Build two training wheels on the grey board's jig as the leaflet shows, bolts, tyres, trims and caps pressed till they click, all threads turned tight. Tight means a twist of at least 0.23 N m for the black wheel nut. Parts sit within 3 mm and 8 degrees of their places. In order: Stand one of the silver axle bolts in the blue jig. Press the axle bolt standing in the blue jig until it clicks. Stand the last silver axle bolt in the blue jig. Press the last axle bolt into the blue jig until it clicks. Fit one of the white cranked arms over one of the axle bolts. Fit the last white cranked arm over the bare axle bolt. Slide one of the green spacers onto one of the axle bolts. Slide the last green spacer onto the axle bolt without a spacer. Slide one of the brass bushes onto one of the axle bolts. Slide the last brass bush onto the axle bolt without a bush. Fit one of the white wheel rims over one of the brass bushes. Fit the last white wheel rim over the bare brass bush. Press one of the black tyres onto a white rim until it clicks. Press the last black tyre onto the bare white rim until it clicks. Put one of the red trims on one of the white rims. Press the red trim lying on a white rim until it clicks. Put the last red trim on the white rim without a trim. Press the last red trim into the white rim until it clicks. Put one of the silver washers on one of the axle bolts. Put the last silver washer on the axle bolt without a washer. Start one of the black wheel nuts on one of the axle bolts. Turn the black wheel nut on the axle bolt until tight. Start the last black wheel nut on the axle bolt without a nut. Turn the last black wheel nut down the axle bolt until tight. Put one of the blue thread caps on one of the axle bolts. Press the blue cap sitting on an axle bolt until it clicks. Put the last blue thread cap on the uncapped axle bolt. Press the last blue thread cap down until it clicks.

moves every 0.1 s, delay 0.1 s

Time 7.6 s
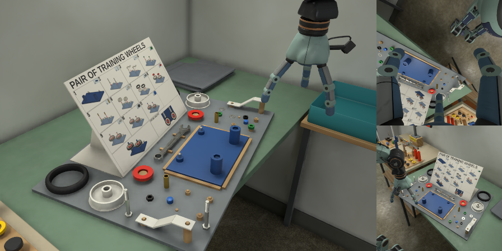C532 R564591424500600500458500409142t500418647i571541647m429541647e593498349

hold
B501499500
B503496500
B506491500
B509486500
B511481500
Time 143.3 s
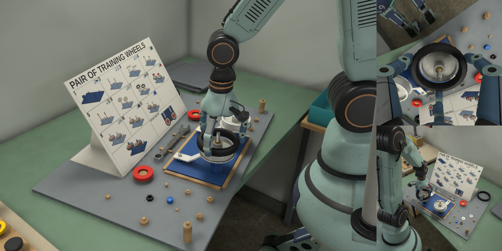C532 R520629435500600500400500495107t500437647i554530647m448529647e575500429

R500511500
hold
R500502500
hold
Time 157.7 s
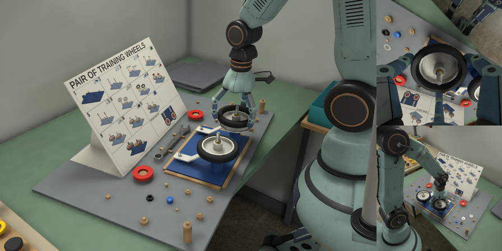C532 R536630471500600500454500411107t500437647i553530647m447530647e576500433

R500507500
hold
R500500500
hold
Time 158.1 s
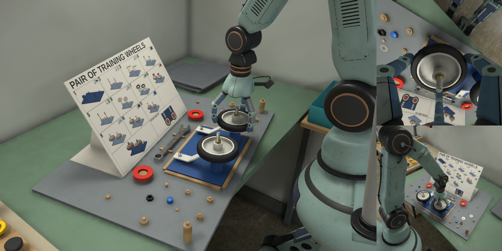C532 R536633471500600500454500411107t500437647i553530647m447530647e574501435

R500501500t500522500i471482497m529482497
R500505500t500537495i454473488m546472488
R500510500t500545492i446468481m554468481
R500515500t500545491i446468480m554468480
R500518500i445469480m555469480
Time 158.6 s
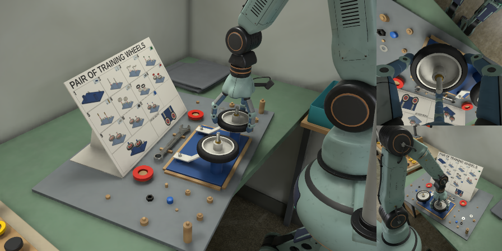C532 R536634471500600500454500411106t500438647i553530646m448530646e573501436

R500518500
Ri445469481m554468481
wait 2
R500512500
R500505500
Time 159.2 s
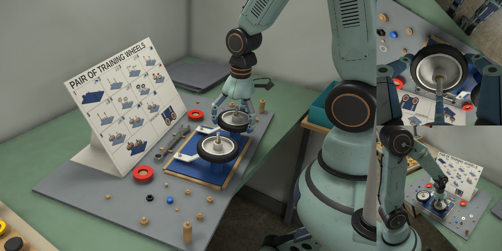C532 R536635471499600501454500411106t500438646i553530646m449531646e573501436

R500500500
R500496500
R500495500
hold
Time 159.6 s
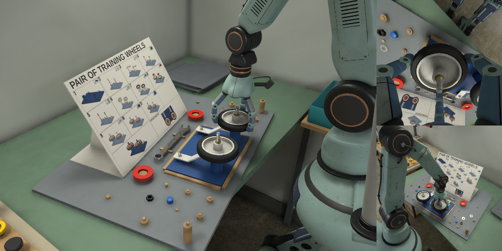C532 R536633471500600500454500411106t500438646i553530646m448531646e574501435

hold
hold
hold
R500502500t500538495i451473486m548472486
R500504500t500526499i465481495m534480495
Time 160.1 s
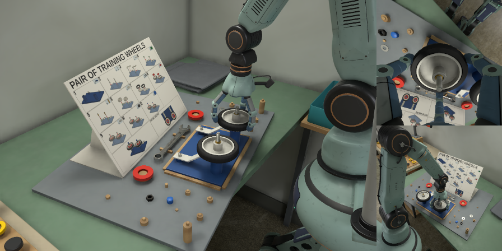C532 R536633471500600500454500411106t500438646i553530646m448531646e574501435

Rt500509501i488493501m512493501
Rt500499500i501500500m499501500
Rt500498500i502501500m498502500
Rt500496499i504502500m496502500
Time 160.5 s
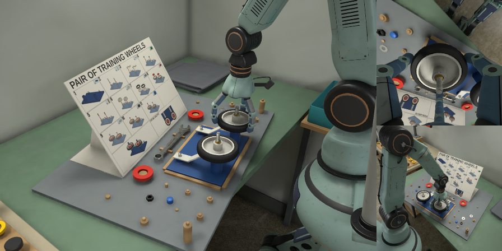C532 R536634471500600500454500411110t500436646i555531646m446532647e574501436

Rt500491500i508505500m491505500
Rt500493500i507505500m493503500
Rt500498501i502502500m497501500
hold
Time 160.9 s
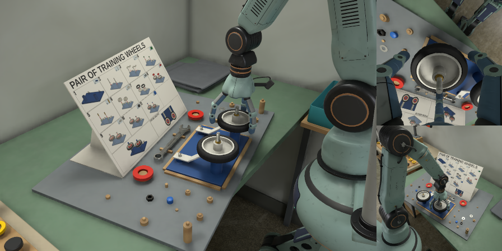C532 R536634471500600500454500411126t500429646i561535646m439535647e574501436

hold
R500499500t500501500
R500493500t500501500
R500484500
R500472499
R499463500t500506500i494497500m505497500
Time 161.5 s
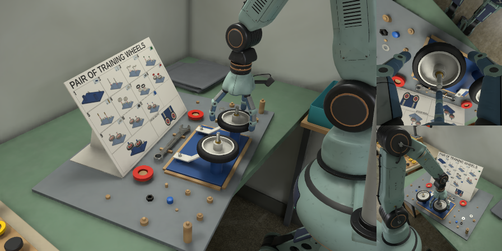C532 R536631471500600500454500411124t500430647i561535646m439535647e576500433

R496462506t500512500i489494500m510494500
R491469513500499499500i489494500m510494500
R482485525t500507500i489494500m510494500
R474500535499498500500t500504500i489494500m510494500
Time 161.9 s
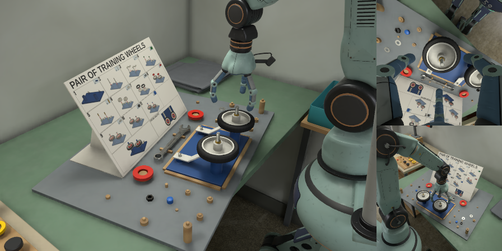C532 R535615473500600501454500411104t500441647i552530646m448530647e584498427

R470508541t500504500i489494500m510494500
R470511542500498500500t500506500i496497500m510495500
R470512542501498500500t500508500i496497500m504498500
R470512542501498501500t500509500i497498500m504498500
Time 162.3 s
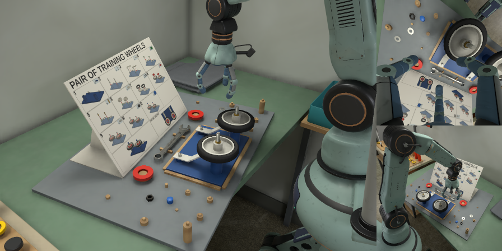C532 R522617490501600499457499410083t500446647i540523646m459524647e571503440

R470512542501498501500t500500499i498499500
R471514540t500503500i493496499m508495499
R478525530501499500500t500504500i499500500m501499500
R486535520t500504500i497498500m503498499
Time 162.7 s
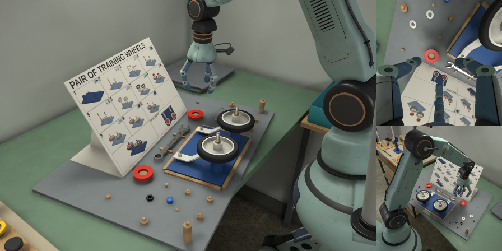C532 R509622507500600499459499409073t500452646i537521646m464521647e558512454

R493536509501499501500t500503500i502501500m497502500
R498533503
R500524500i502501500
R500516499
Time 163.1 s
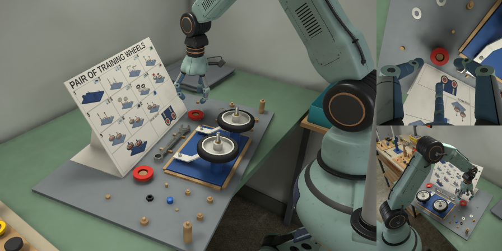C532 R505637513500600500460500408069t500457646i536521646m464521646e551520463

R500507499
hold
R500500500
hold
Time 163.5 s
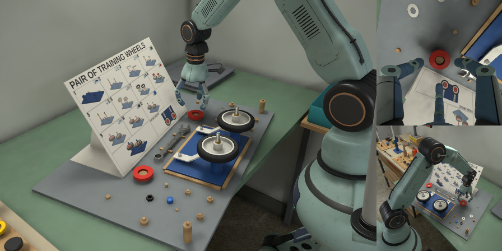C532 R505641512500600500460500408070t500457646i537521646m463522646e550522464

hold
R501507500
R502515500
R503520500
R503521500
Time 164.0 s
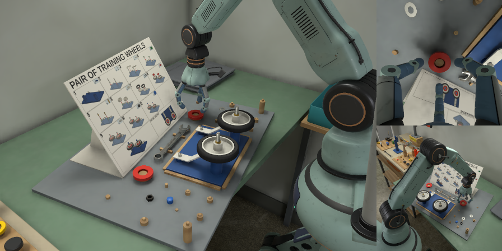C532 R506645512500600500460500408070t500457646i537521646m463522646e549523465

R502518500
R500513500
R500508500
hold
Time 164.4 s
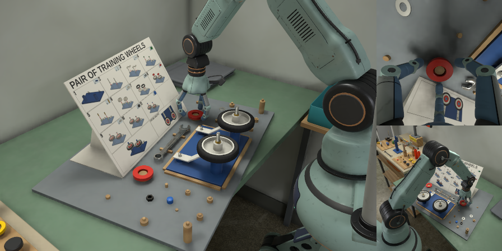C532 R507652512500600500460500408070t500457646i537521646m463522646e547527468

hold
Rt500505500i496498500m504497500
hold
Rt500505500i496498500m504498500
Rt500505500i496498500m504498500
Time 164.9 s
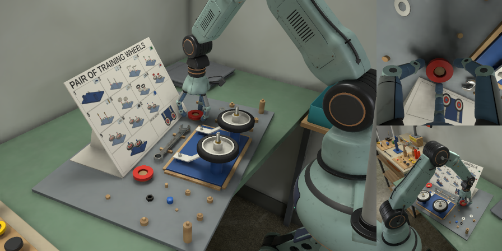C532 R507652512500600500460500408064t500460646i535520646m465520646e547527468

Rt500505500i496498500m504498500
Rt500505500i496498500m504498500
Rt500500501i499500500m500500501
Rt500503499i496498499m504497499
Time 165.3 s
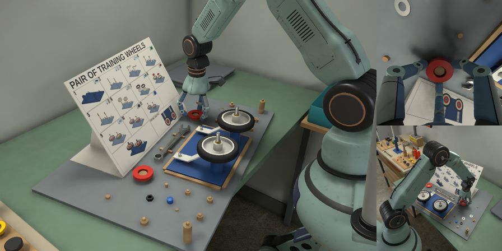C532 R507652512500600500460500408056t500465647i531518646m469518647e547527468

Rt500506498i492495498m509495497
Rt500509497i489493497m512493496
hold
hold
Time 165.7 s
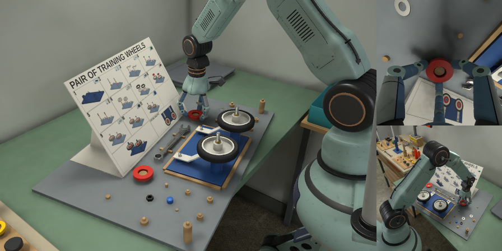C532 R507652512500600500460500408054t500466646i530518646m470517646e547527468

R500493500
R500486499500501500500
R504480494500505500500
R509477487500510500500
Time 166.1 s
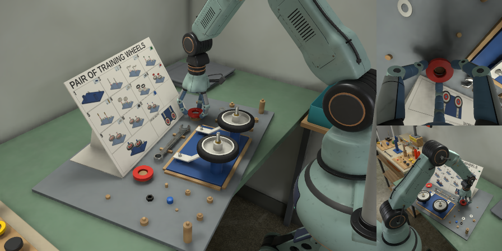C532 R507650512500600500460500409053t500467646i530518646m470517646e548525467

R515474479500517500500
R520471472500523500500
R522469469499526500500
R523469468499528500500
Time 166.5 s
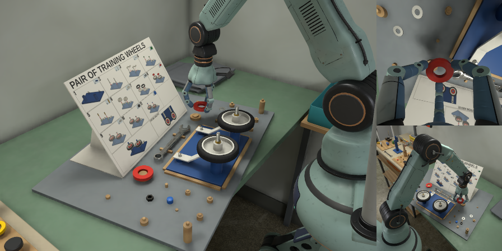C532 R513639504500600501439500421053t500467646i530518646m470517646e555515458

R523469468499528499500
R523468467499527499500
R523469467499527500500
R522471468499526500500
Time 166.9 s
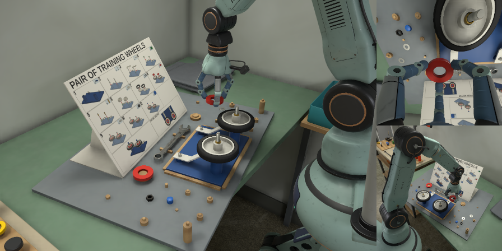C532 R523625490500600501412500452053t500467646i530518646m470517646e568504443

R519475473499523499500
R515481479499518499500
R509493487499511499500
R505502494499506500500
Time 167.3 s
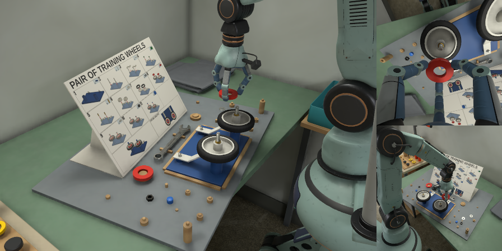C532 R531614478500600500401500484053t500467646i530518646m470517646e580499430

R501504498
R500502500
R500501500
Rm511495497
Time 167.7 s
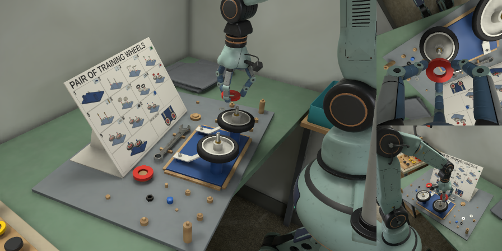C532 R532615477500600500401500489053t500467646i530518646m470517646e581498429

hold
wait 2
R505503493
R509506487
R510507486
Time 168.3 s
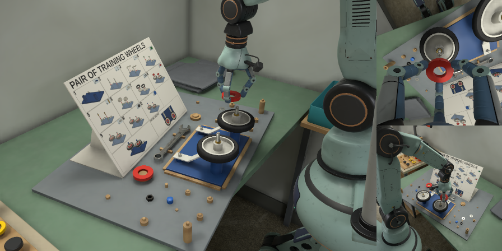C532 R533616476500600500401500489053t500467646i530518646m470518646e582498429

R509508489
R506509493
R502510498
R500516500
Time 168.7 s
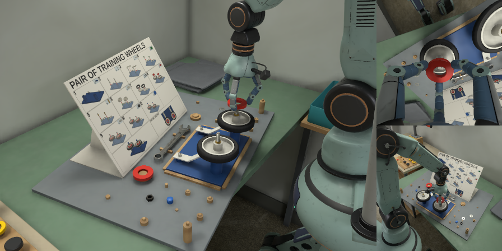C532 R537619471499600500401499489053t500467646i530517646m470518646e584498427

R499520500
R500517500
R500513500
R500511500
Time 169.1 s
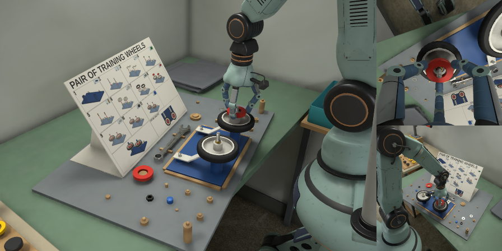C532 R537626471500600499401500489053t500467646i530517646m470518646e579499431

R500509500501500500500t500506499i492495498m508496498
R500506500t500502499i497498499m503499499
Rt500499500i501501500m499501500
Rt500497500i503502500m497502500
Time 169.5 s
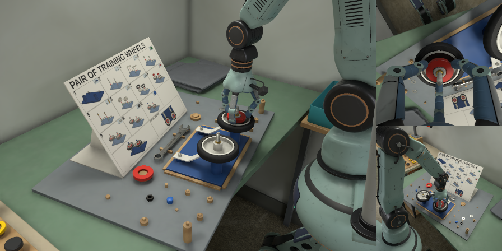C532 R537630471500600500401500489054t500466646i531518646m470518646e576500433

Rt500497500
Rt500497500
Rm498501500
Rt500497500i503502500m497502500
Rt500496501m497502501
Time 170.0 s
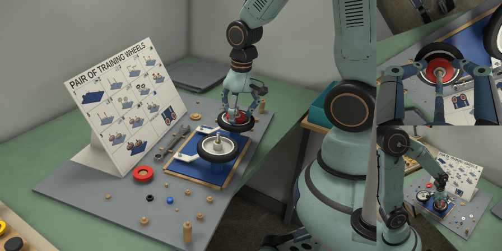C532 R537630471500600500401500489057t500465646i532518646m468518646e576500433

R500498500i504502501m497502501
R500496500t500496501m496502501
R500495500
R500496500i499500500m500499500
